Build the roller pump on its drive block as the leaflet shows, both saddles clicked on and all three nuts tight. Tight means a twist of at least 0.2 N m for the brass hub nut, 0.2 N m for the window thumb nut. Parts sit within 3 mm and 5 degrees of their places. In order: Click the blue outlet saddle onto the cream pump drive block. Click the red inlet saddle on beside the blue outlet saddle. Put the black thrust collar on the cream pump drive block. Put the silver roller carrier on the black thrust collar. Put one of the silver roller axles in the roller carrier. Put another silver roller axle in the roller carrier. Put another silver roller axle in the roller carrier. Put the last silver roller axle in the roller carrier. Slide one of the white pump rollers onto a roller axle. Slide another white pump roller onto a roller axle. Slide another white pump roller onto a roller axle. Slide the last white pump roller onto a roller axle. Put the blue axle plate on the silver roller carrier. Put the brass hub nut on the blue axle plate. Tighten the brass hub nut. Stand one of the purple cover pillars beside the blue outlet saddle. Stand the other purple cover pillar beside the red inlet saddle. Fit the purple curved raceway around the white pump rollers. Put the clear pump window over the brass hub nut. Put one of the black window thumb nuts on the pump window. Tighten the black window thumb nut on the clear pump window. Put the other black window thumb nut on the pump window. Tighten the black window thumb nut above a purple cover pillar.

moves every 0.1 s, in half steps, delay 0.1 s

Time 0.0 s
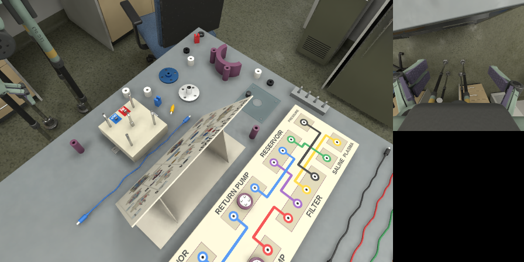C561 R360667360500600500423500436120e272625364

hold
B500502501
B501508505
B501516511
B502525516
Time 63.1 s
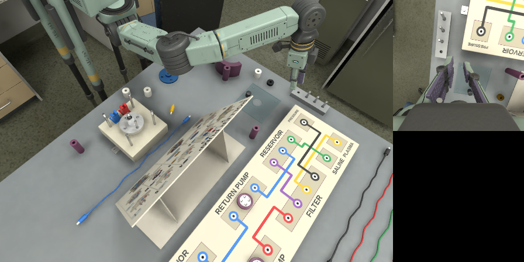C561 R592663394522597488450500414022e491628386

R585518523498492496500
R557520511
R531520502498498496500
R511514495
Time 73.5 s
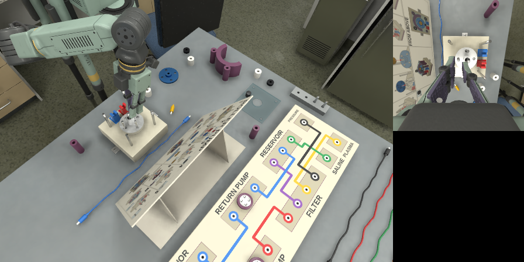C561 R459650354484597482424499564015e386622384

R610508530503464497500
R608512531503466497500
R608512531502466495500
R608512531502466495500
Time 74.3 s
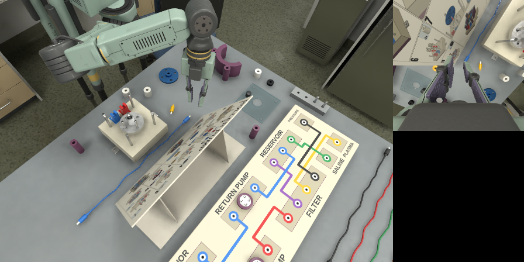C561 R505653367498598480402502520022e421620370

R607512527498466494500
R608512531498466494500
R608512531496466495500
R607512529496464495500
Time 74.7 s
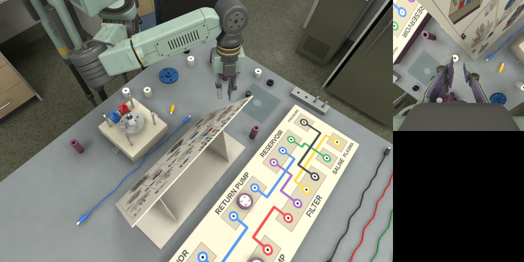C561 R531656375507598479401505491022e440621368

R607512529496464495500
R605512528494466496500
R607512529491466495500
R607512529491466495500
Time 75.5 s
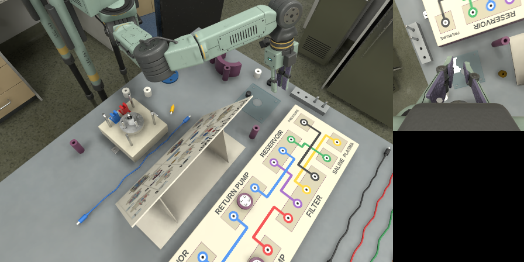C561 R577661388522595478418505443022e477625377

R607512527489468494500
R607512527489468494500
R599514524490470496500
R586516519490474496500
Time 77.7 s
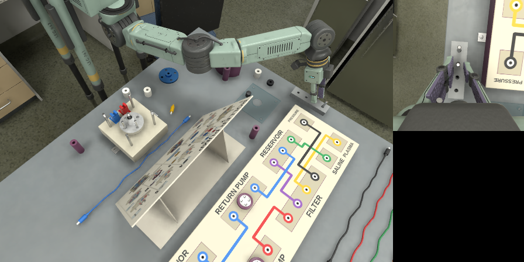C561 R616682392533591477442500418022e507640398

R500500500500500500478
hold
hold
hold
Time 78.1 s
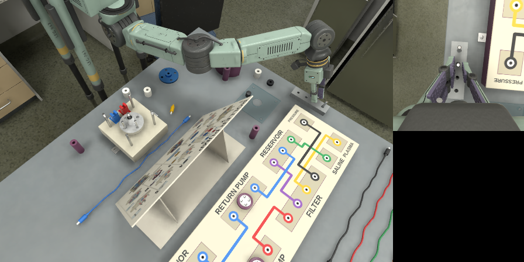C561 R616682392533591477442500418012e507640398

hold
hold
hold
hold
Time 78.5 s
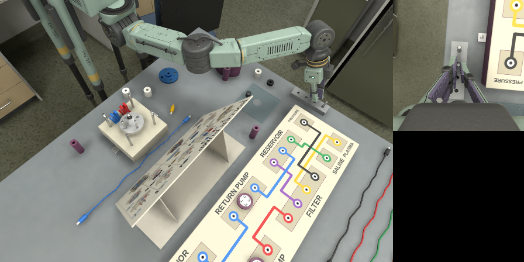C561 R616682392533591477442500418007e507640398

hold
hold
R500482500
R498460501
R491432499
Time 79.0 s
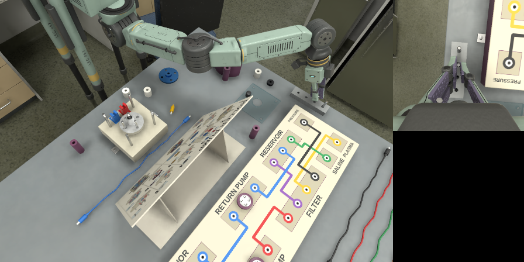C561 R616679392533591477442500418007e507639399

R477418497500502500500
R444436491501510502500
R411468485503516501500
R397486480503518503500
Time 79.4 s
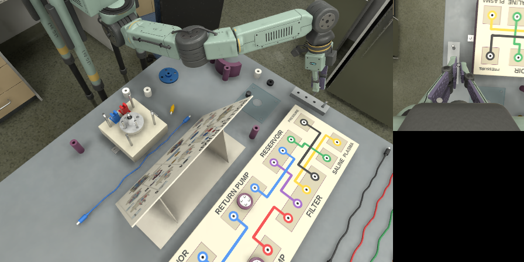C561 R608666391532591475439500421007e503631397

R389492479503520503500
R391492482504520505500e419488440
R393494482504520505500
R392494480503520503500
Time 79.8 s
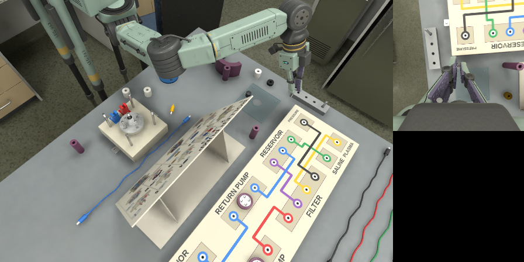C561 R585663387528592473428501430007e485627382

R390494480502520504500
R390492480502520504500
R393494482502520504500
R393494482502520504500
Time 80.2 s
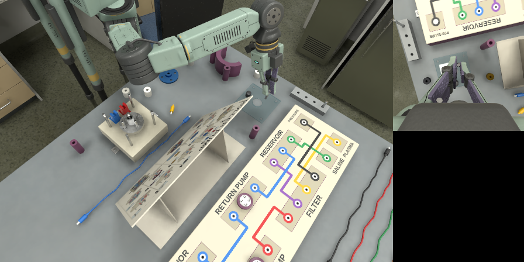C561 R565662383523593470420501440007e467624373

R390492480502520504500
R390492480503520503500
R390492480503520501500
R392494480501520502500
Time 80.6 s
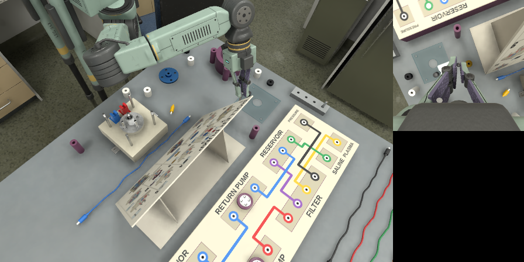C561 R539660379518593468412501453007e447621369

R393494482499520503500e410504496
R393494482501520502500
R393494482501520502500
R392492480499520503500
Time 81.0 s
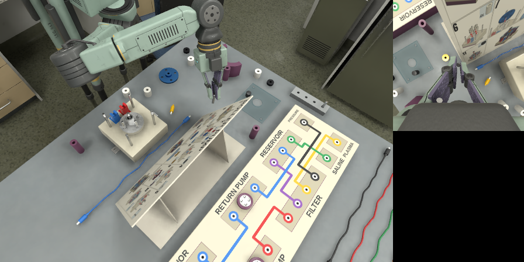C561 R516658375513593466406500466007e427622368

R390492480499520503500
R390492480500520500500
R393492482500520500500
R390492480498520501500e394492552
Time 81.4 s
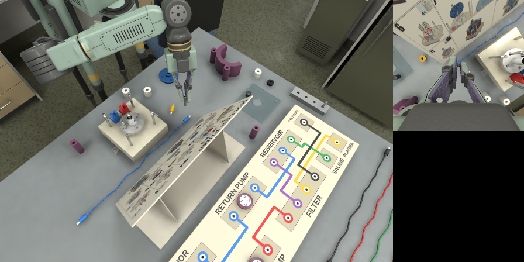C561 R493656371508593463402500480007e407624372

R393492482498520501500e398490562
R391492482498520501500e402504562
R395496481498520501500e407500573
R406506482498518501500e419504570
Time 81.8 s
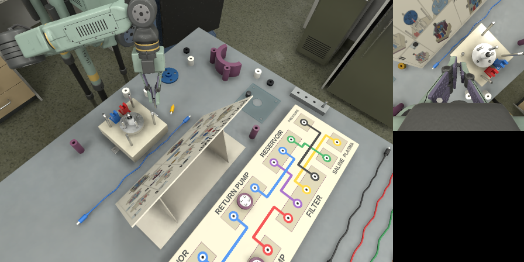C561 R470655367503592461400500494007e385625383

R426516487498514501500e440520549
R458528492e464524523
R485528495e485516506
R500518500
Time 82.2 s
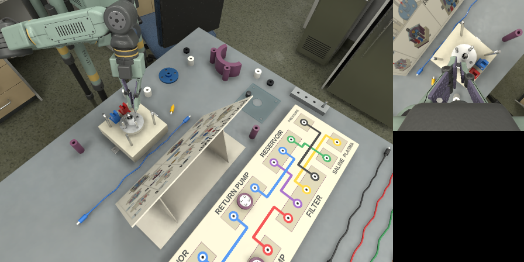C561 R457659365499592460400500502007e371628394

hold
hold
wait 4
R500512500
R501522502
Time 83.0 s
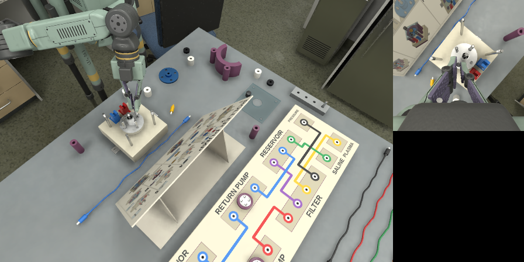C561 R457660365499592460400500502006e371629394

R501526502
R500524500
R500520500
R500516500
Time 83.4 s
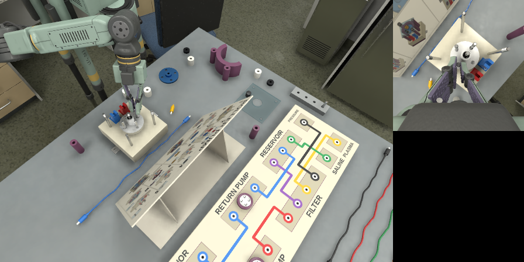C561 R457665365499592460400500502007e370631394

R500510500
hold
hold
hold
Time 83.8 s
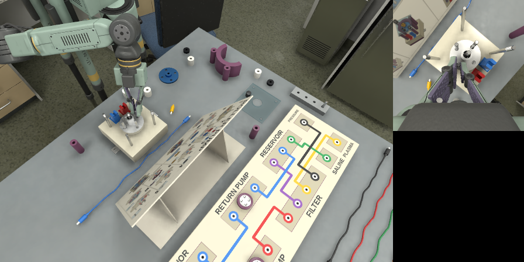C561 R457667365499592460400500502006e370632393

hold
R500500500500500500510
R500500500500500500508
hold
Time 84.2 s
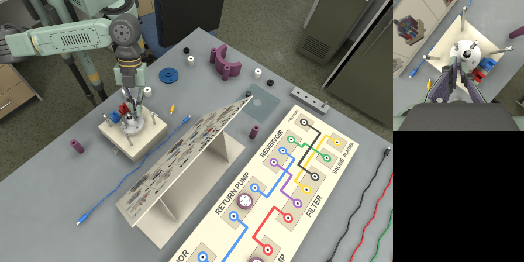C561 R457667365499592460400500502006e370632393

hold
hold
hold
hold
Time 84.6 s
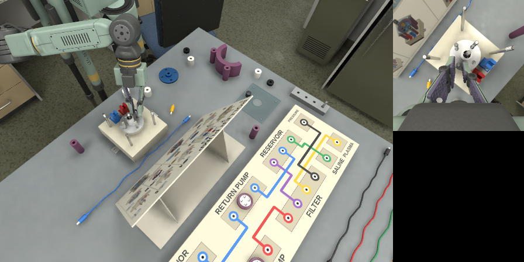C561 R457667365499592460400500502015e370632393

hold
hold
hold
R500482500
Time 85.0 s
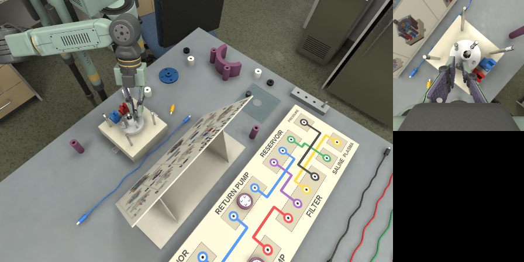C561 R457667365499592460400500502015e370632393

R503458501
R519432503500498500500
R540422507500494500500
R571438514500488500500
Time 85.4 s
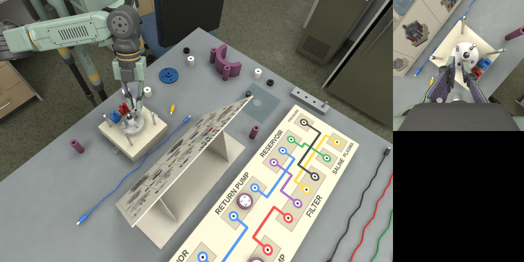C561 R458659365499592460400500502015e372628393

R596468519499484498507e586468445
R612490521499482498500e599484431
R612504521501482497500e604498433
R611510521499482498500e602494447
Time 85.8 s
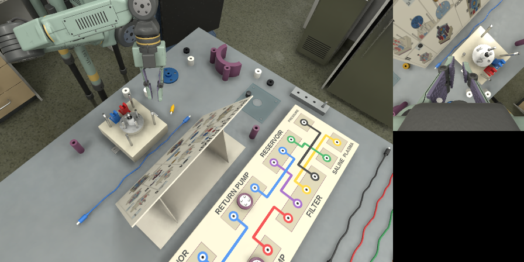C561 R477651369504591460400500491020e389620383

R610512520499484498500
R612512521499482498500
R612512521499482498500
R612512521498482496500
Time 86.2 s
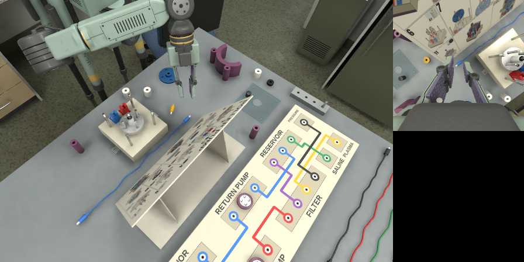C561 R501653373509592461402501479022e410617374

R612510521498482496500e603510477
R610512520498482496500e607528475
R612514521498482496500e604522485
R612514521497482497500e597510499
